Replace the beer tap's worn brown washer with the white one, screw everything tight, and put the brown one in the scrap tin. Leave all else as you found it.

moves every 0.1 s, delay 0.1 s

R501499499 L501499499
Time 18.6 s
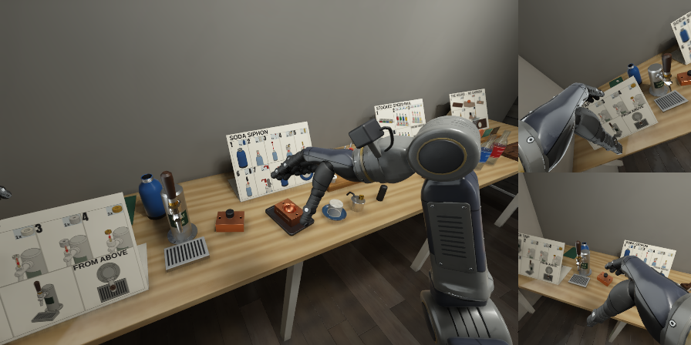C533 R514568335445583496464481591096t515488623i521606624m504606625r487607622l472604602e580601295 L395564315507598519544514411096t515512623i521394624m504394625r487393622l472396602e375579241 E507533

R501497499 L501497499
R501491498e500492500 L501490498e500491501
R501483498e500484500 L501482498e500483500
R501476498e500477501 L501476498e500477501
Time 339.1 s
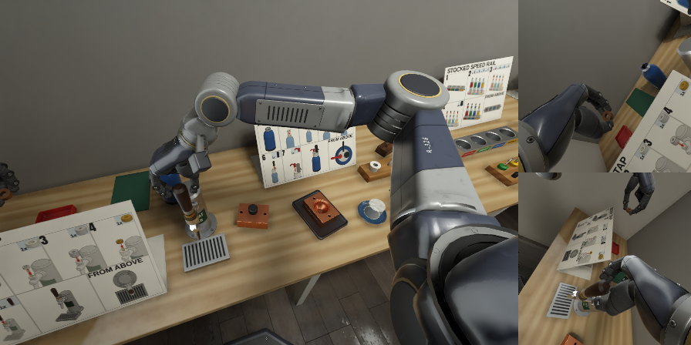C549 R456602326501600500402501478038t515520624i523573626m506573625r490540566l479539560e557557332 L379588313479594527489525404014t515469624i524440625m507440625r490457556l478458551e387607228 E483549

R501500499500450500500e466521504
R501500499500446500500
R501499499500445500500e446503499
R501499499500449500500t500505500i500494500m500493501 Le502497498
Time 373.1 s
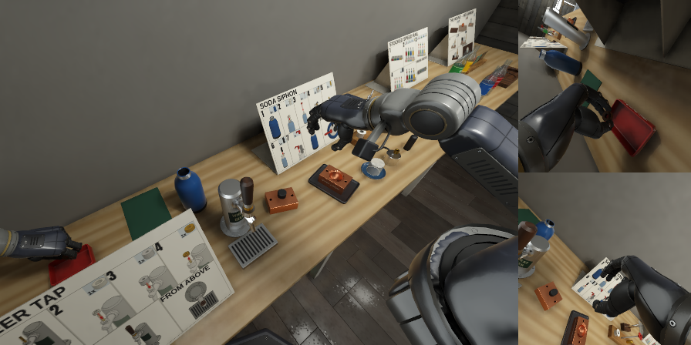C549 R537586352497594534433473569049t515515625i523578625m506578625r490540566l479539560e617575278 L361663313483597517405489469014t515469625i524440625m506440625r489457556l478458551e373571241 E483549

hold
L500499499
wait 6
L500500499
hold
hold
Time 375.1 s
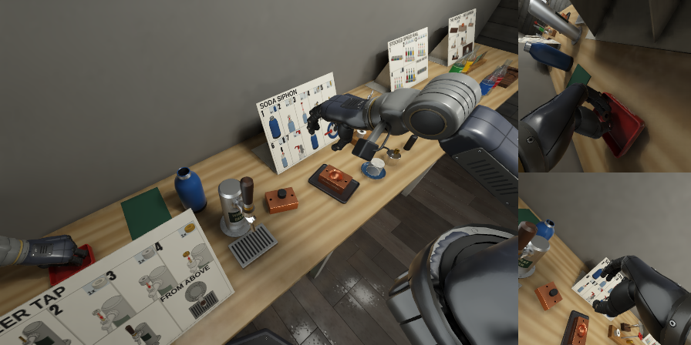C549 R537586352497594534433473569049t515515625i523578625m506578625r490540566l479539560e617574278 L359676312483597517405489470014t515469625i524440625m506440625r490457556l478458551e377584244 E483549

Lt500502500i500498500m500498500
Lt500503500i500497500m500497500
L500500499500499500500t500504500i500496500m500496500
Li500495500m500494500r500502504l501502503
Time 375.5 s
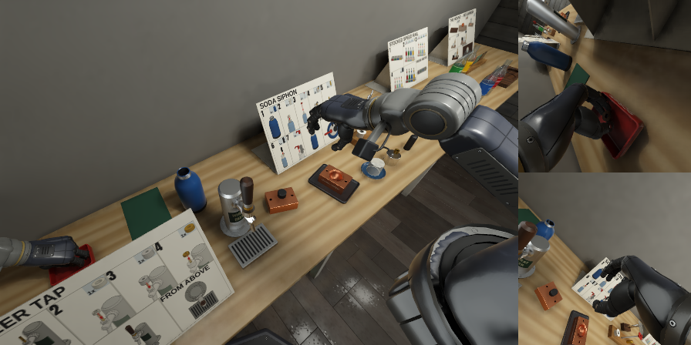C549 R537586352497594534433473569049t515515625i523578625m506578625r490540566l479539560e617575278 L359676312483597517405489470019t514472625i524437626m506438626r489457556l478458551e377584244 E483549

Lr500501504l500501503
Lt501500500r500502507l501502505
L501497499l500501503
L501487499r500500504l500500503
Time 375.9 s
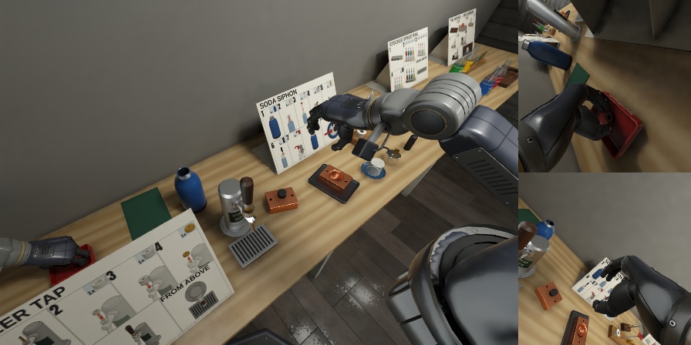C549 R537586352497594534433473569049t515515625i523578625m506578625r490540566l479539560e617574278 L359676312483597517405489469027t515475625i524433626m506432625r490459562l478460556e377584244 E483549

L501476499r500500502l500500502
L502466501r500500502
L506460503t500503500i500497500m500497500l501500501e492471491
L512457508501499501500t500511500i500488500m500489500r500500502l501500501
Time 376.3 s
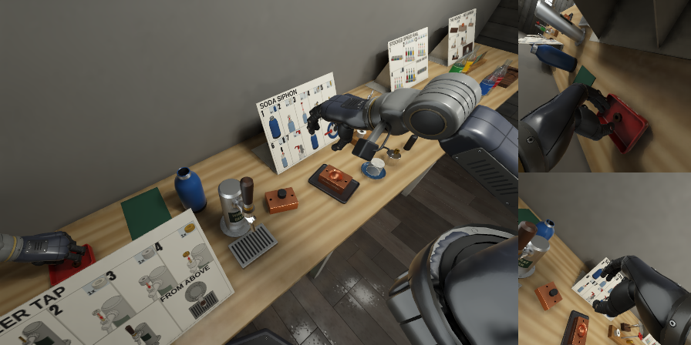C549 R537586352497594534433473569049t515515625i523578625m506578625r490540566l479539560e617574278 L359667313483597517405489469027t515474625i524433626m506432626r490459565l478460558e374579240 E483549

L519457513502496501500t500516500i500484500m500484500
L524457516502495500500l500501501e497471492
L526457517502495500500t500507499e498469497
L526458518503495500500e500470499
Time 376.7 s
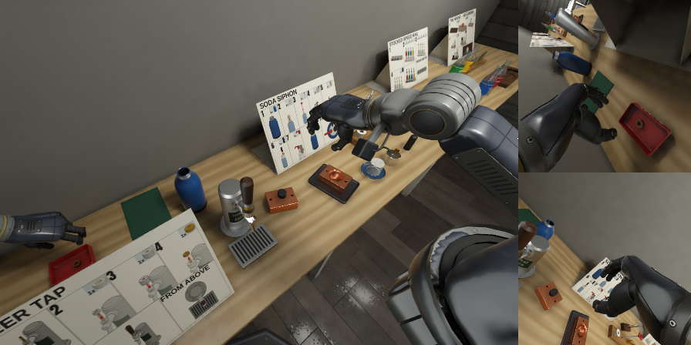C549 R537587352497594534433473569049t515515625i523578625m506578625r490540566l479539560e617575278 L368647319481596519407488464058t515490625i524417626m506416626r490460566l478461559e371562236 E483549

L526459518503495500500e501474502
L525459517503495500500e502474503
L523462515503496500500e503476504
L518471511502497500500e504480505
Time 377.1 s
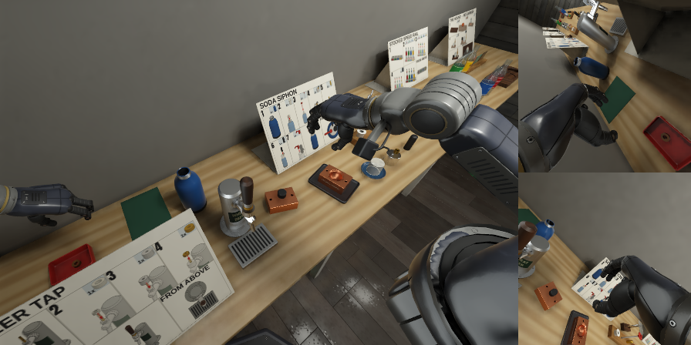C549 R537586352497594534433473569049t515515625i523578625m506578625r490540566l479539560e617575278 L378631326479596521410489457060t515491624i524416626m506415626r490460566l478461560e372552236 E483549

L512480508501498500500
L506490504
hold
hold
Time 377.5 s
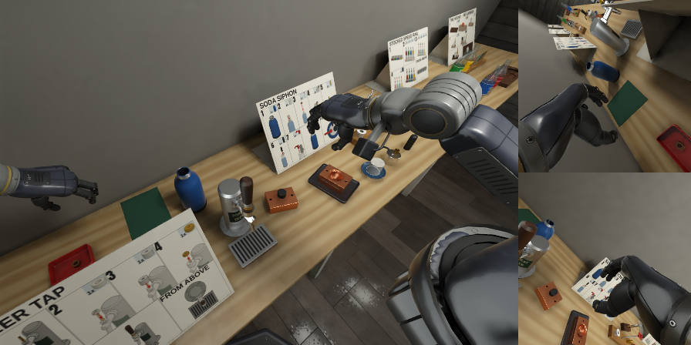C549 R537586352497594534433473569049t515515625i523578625m506578625r490540566l479539560e617574278 L383621331478595521412490454060t515491624i524416626m506415626r490460566l478461560e373545237 E483549

hold
hold
hold
hold
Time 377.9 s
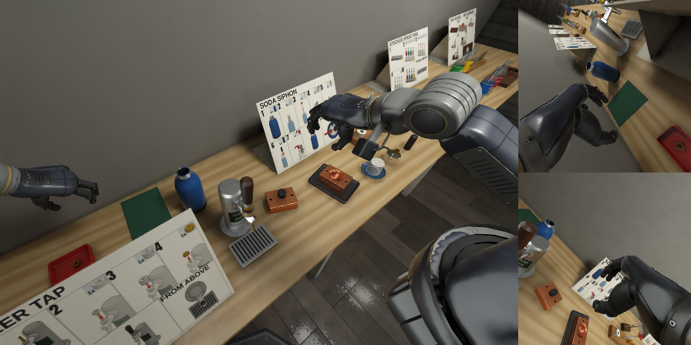C549 R537586352497594534433473569049t515515625i523578625m506578625r490540566l479539560e617574278 L383621331478595521412490454060t515491624i524416626m506415626r490460566l478461560e373545237 E483549

hold
hold
hold
hold
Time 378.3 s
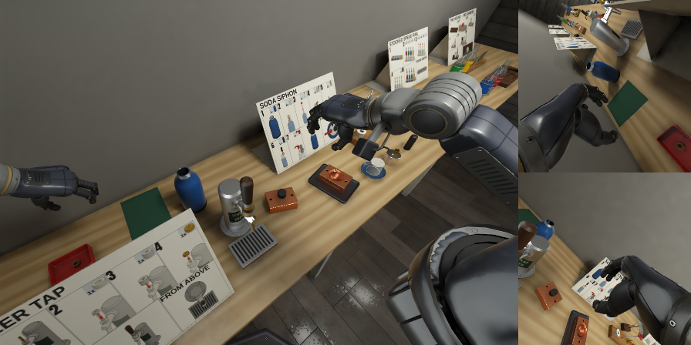C549 R537586352497594534433473569049t515515625i523578625m506578625r490540566l479539560e617574278 L383621331478595521412490454060t515491624i524416626m506415626r490460566l478461560e373546237 E483549

hold
hold
hold
hold
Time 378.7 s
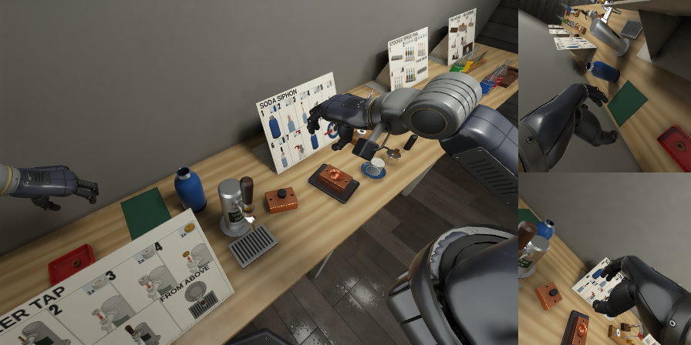C549 R537586352497594534433473569049t515515625i523578625m506578625r490540566l479539560e617574278 L383621331478595521412490454060t515491624i524416626m506415626r490460566l478461560e373546237 E483549

done
